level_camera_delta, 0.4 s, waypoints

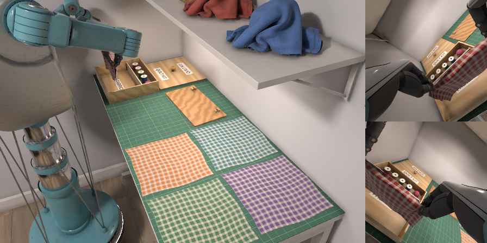R -331 595 1264, -5 100 9, 91 1 41, 0, tips 15 37 125, 20 51 126, 5 48 126. L -413 568 1445, -4 99 9, -91 0 -41, 0, tips 14 -43 123, 22 -47 125, 6 -45 124. Base. Camera 1587, -2 59 80, 100 4 0

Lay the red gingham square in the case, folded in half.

R582514575501500500500t501518494i499488496m500494497 L586511576500500500500t505470484i497521489m499509495
